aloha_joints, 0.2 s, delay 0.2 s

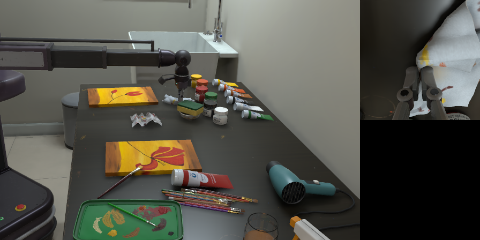R joints -41 196 200 0 -90 -12, 706 580 26, 0 0 -100, -80 59 0, 2. Torso joints 471. Camera 1590 -787 666, -49 77 -41, 83 56 5
[-0.724, 0.196, 0.200, 0.000, -1.570, -0.210, 0.03, 0.471]

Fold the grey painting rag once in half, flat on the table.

[-0.725, 0.196, 0.200, 0.001, -1.570, -0.210, 0.36, 0.471]
